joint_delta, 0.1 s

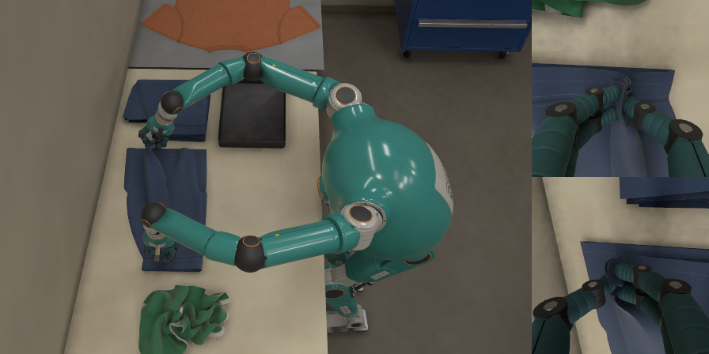R joints 120 55 -82 67 -98 69 41, 746 -202 62, 43 -1 -90, -90 -1 -43, 0, tips 0 -12 144, 12 2 146, -12 3 143. L joints 128 56 -99 64 -71 80 32, 663 224 48, 4 0 -100, 100 -1 4, 0, tips 0 10 145, 12 -6 147, -12 -7 146. Torso joints 336. Base. Camera 344 1074 1651, 0 -58 -81, -100 0 0

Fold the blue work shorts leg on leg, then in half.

R487475499456491475483500t500524486i500481489m500486492 L491482500468502505484500t500472483i500522488m500520490 B500500500
